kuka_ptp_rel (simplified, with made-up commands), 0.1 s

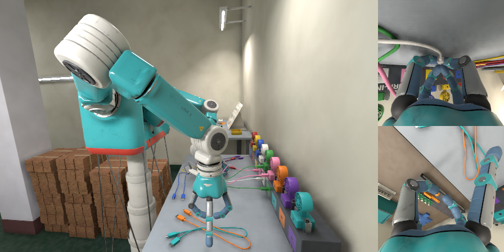R joints 96 75 -124 108 98 -49 38, 408 -383 132, -1 0 -100, 100 9 -1, 13, tips 0 -13 111, 90 0 114, 0 13 111, -92 0 112. L joints 71 20 -109 98 36 -95 102, 423 158 17, 56 43 -71, -83 26 -50, 4, tips 0 12 121, 14 0 121, 0 -5 117, -4 0 116. Torso joints 517. Base. Camera 466 -827 465, -22 96 -19, 97 22 -5

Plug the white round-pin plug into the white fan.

L: PTP_REL {A1 0.63, A2 0.56, A3 0.57, A4 1.08, A5 0.50, A6 -0.61, A7 -0.21}
L: GRIP(0.0)
